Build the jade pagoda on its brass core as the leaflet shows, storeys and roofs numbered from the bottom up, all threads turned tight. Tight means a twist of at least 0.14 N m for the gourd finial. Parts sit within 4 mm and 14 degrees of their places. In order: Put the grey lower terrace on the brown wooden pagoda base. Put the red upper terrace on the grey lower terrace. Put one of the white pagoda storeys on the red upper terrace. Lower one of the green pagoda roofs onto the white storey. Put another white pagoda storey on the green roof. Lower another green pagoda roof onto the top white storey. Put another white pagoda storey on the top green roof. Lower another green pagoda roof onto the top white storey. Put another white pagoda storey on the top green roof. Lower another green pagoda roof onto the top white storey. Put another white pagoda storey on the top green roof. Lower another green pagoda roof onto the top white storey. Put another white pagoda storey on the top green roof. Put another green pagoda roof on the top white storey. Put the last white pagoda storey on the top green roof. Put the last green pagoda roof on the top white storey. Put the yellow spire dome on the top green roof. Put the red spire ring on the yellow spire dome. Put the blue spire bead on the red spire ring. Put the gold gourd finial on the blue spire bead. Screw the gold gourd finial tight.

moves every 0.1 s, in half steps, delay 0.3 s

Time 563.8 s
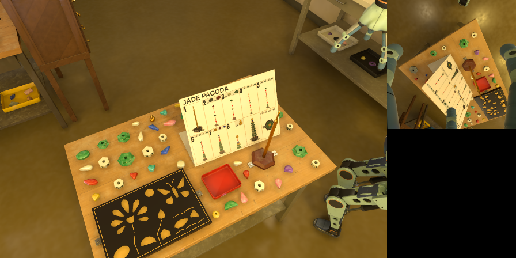C553 R631639433501600500445500417142t500418647i571541647m429541647e715569415

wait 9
Rt500501500i499499500m501499500
Ri499499499m501499499
Rt500519506i498499500m502499500
Rt500523507i497499500m503499500
Rt500523506i497499500m503499500
Rt500524503
Rt500524501
Rt500524500
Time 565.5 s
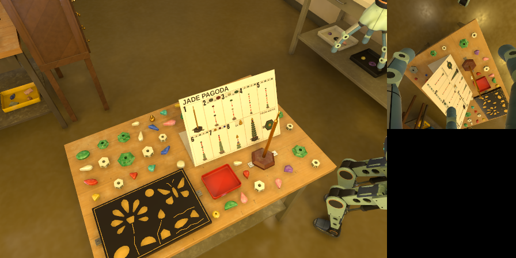C553 R631639433501600500445500417131t500437653i568539647m432539647e715569415

Rt500523498
Rt500523496
Rt500518495
Rt500512495
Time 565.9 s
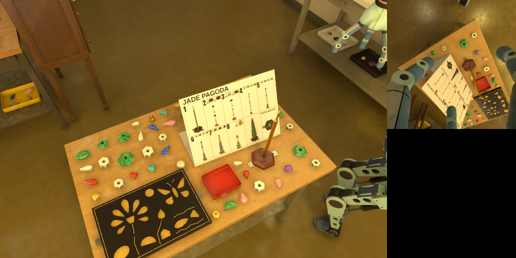C553 R631639433501600500445500417109t500465654i566538647m434538647e715569415

Rt500508496
R499502503
R493506512498504501500
R485514525496508500500
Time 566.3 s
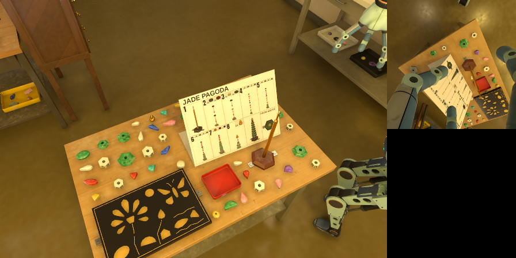C553 R631639433501600500445500417095t500486649i566538647m434538647e715569415

R479528545496512500500
R476544562493516499500
R479564578489524501500
R483580590486530502500
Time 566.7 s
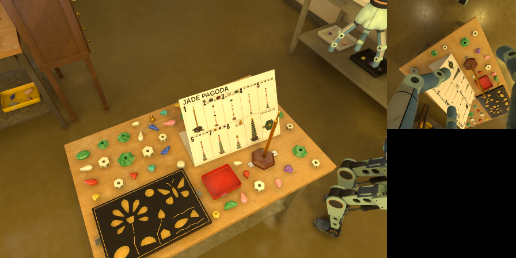C553 R629641437501600498441498419093t500490647i566539647m434538647e713569415

R484590594485534505500
R483594590485536505500
R483598585484538508500
R481604582485540509500
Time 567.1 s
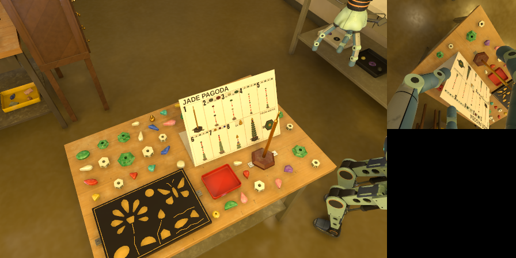C553 R624656454499599488427491432093t500490647i566539647m434539647e701572420

R477606577483542510500
R470608572484542512500
R464610565486542513500
R459612559487542515500
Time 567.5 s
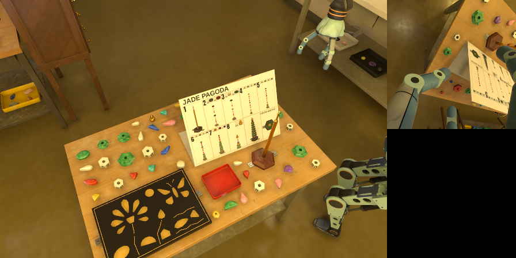C553 R620678472489597476411480458093t500490647i566539647m434539647e688578433

R452612553488544517500
R446608550488542517500
R440606542490540516500
R433606536492538517500
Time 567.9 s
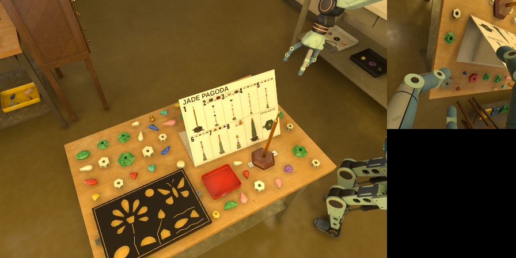C553 R612699484474592471406470487093t500490647i566539647m434539647e677590450

R428600530493536519500
R425592524495532518500
R432578519498526514500
R442558514498520510500
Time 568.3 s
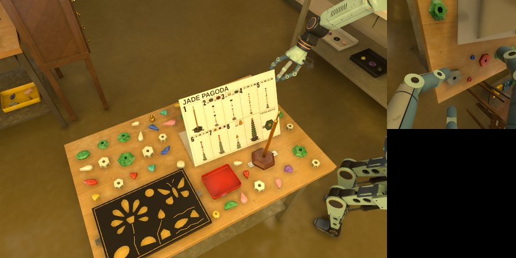C553 R597725494454585475411459521093t500490647i566539647m434539647e667607463

R454540511499516507500
R468524506501510506500
R481510502
hold
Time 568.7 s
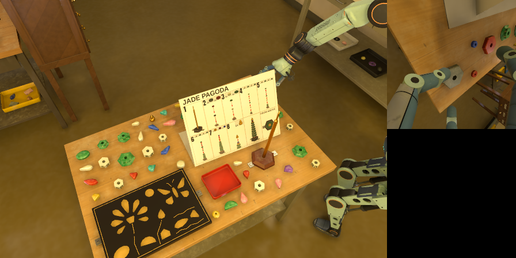C553 R584740499444581481420453537093t500490647i566539647m434539647e659623469

hold
hold
hold
R486510502
R473522504500502500500
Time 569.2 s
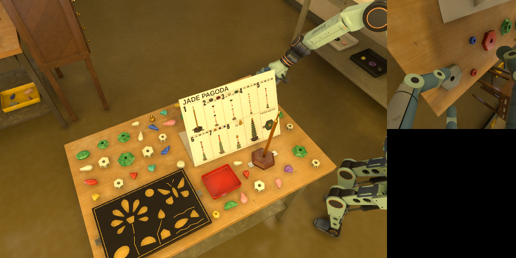C553 R581742499442580484422451539093t500490647i566539647m434539647e657627469

R470530503
R472528502
R476526500
R479524499
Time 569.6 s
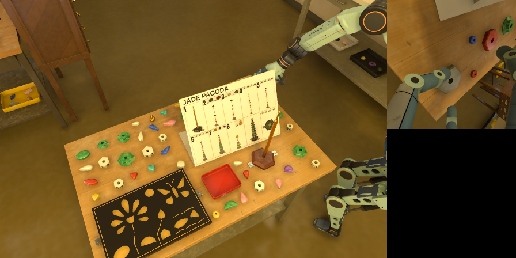C553 R577746500442580484422451540093t500490647i566539647m434539647e656630469

R486518498
R491514500
R494508501
R496506500
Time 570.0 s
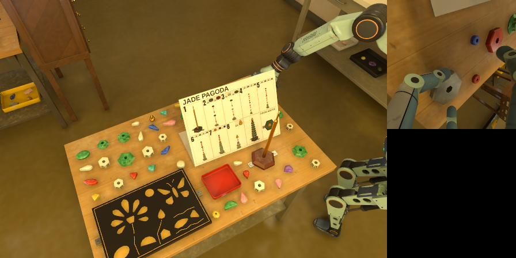C553 R572751500442580484422451540093t500490647i566539647m434539647e653637469

R497504499
hold
hold
Rm505497500
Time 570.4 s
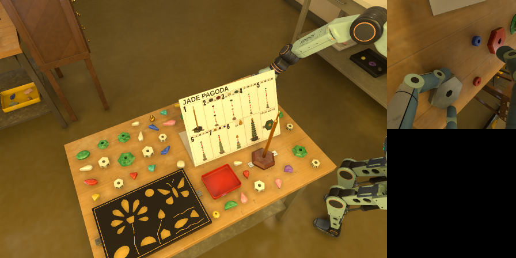C553 R571753500442580484422451540093t500490647i566539647m434539647e652640469

Rm513492503
Rm513492503
Rm512493502
Rm513492501
Rt500501499m515491501
Rm515490501
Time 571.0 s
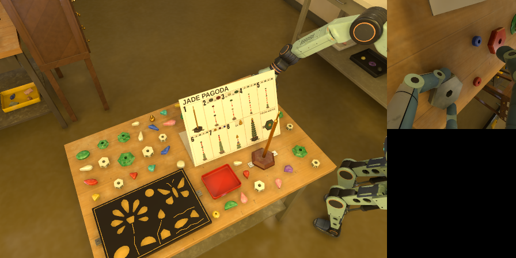C553 R571753500442580484423451540086t500490647i566539647m443533648e652640469

Rt500502498m515490501
Rt500504497
Rt500505497
Rt500507497
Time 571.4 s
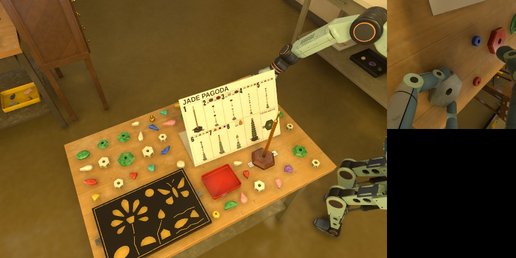C553 R571753500442580484423451540084t500489647i566539647m446532649e652640469

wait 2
R498496501
R498492501
R500488500
R500482500
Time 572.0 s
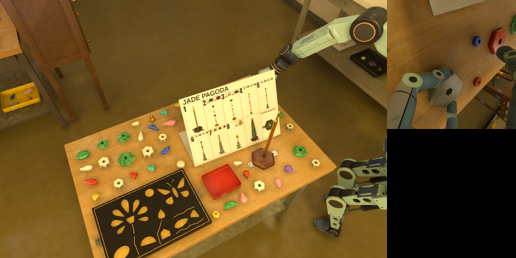C553 R571753500442580484422451540084t500489646i566539647m446532649e652640469

R500470500
R500458500
R504440498
R504422494500498500500
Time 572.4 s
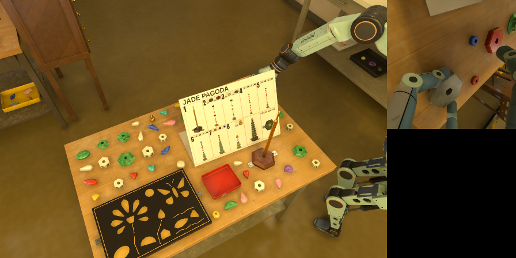C553 R570751500442580484423451540084t500489646i566539647m446532649e652638469

R507398486500496500500
R512384479
R516374473500496500500
R518372467
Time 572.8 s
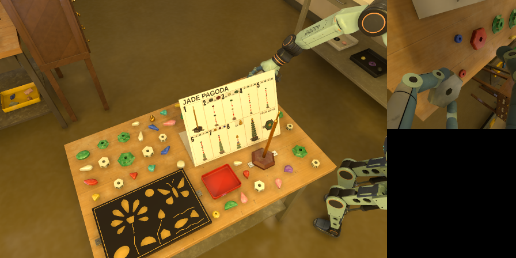C553 R571740499441580484423451540084t500489646i566539647m446532649e654628467

R521374461497494499500
R525376455499494498500
R529380449499494498500
R532380441
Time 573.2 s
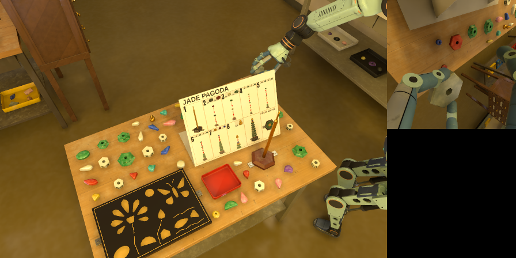C553 R574712494441579483422450538084t500489646i566539647m446532649e662608459

R535390433500494500500
R537402429
R535422437499496498500
R528436447
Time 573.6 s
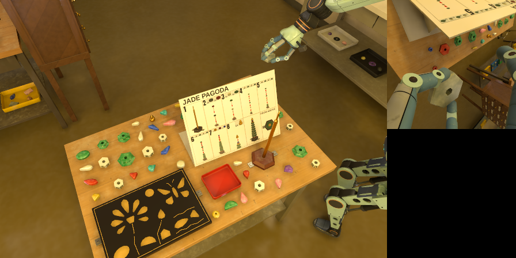C553 R580686483442579481421451536084t500489646i566539647m446532649e673591447

R521452464
R512468479498498501500
R505484491
hold
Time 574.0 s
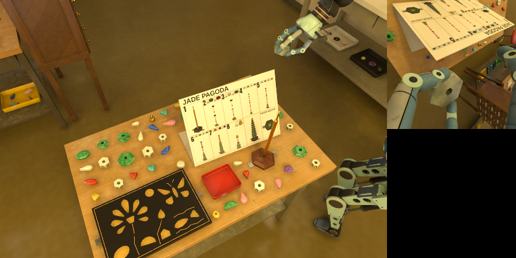C553 R588668470443580480420451533084t500489646i566539647m446532649e685579434

hold
hold
B500500502
B500499508
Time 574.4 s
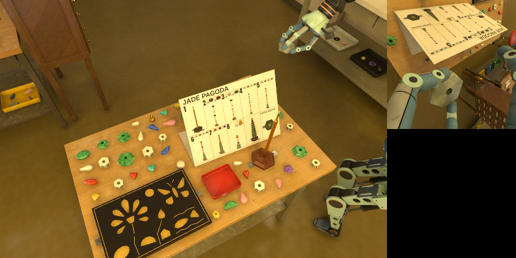C553 R589663467443579479420451533084t500489646i566539647m446532649e688577432

B501498517
B501498527
B501497535
B502496544
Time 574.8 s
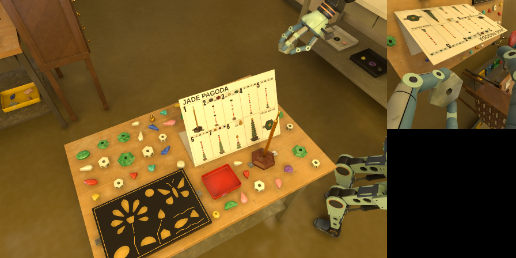C553 R589663466443579478419451532084t500489646i566539647m446532649e688578432

B502496551
B502495558
B503494563
B503494570
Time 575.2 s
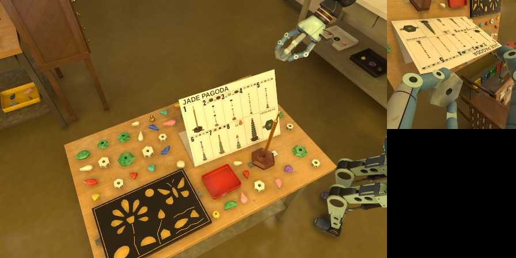C553 R584663454446579472416451524084t500489646i566539647m446532649e686578431

B503494574
B503494577
B504493580
B504493580
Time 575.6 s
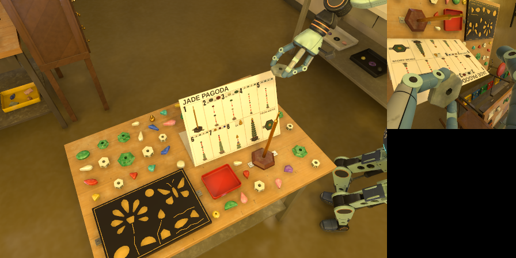C553 R579663431452579463413451508084t500489646i566539647m446532649e684578428

B503493581
B503493580
B503493579
B503494575
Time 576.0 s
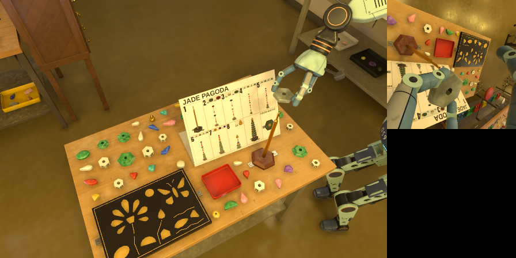C553 R579663401462579452414451486084t500489646i566539647m446532649e681578423

B503494572
B503494568
B503495562
B503495555
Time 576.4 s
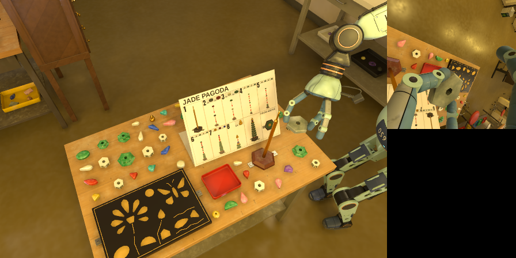C553 R585663373475579445420451467084t500489646i566539647m446532649e680578418

B502496548
B501497540
B501497532
B501498523
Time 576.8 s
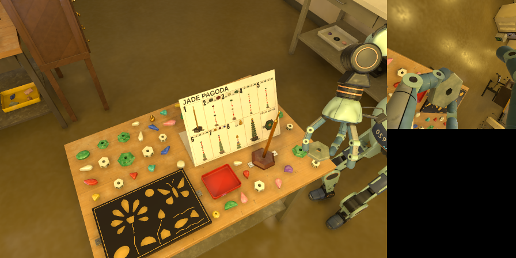C553 R595663352486579441427451452084t500489646i566539647m446532649e680578414

B501499514
hold
hold
hold
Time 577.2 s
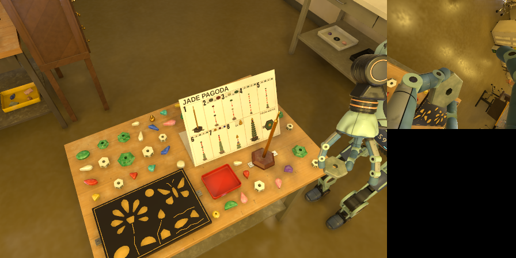C553 R603663341492579440433451445084t500489646i566539647m446532649e680578412

hold
hold
B500498500
B500495500
B500491500
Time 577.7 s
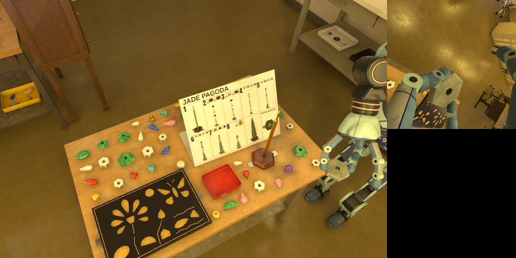C553 R603663340492579439433451444084t500489646i566539647m446532649e680578412

B499487500
B499484500
B499481499
B499478499
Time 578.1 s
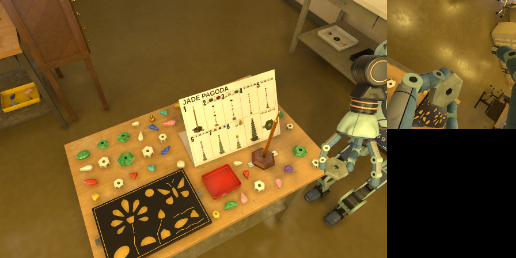C553 R602663342492579440433451444084t500489646i566539647m446532649e679578413

B499475500
B498472500
B498470499
B498468499
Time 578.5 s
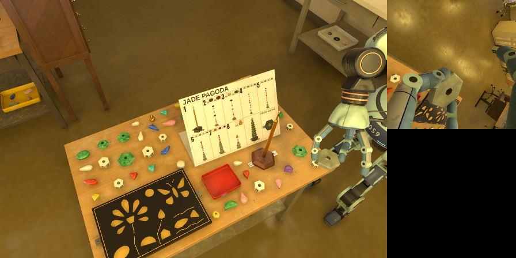C553 R599663349492579439433451444084t500489646i566539647m446532649e675578421

B498466499
B498465499
B498463499
B498462499
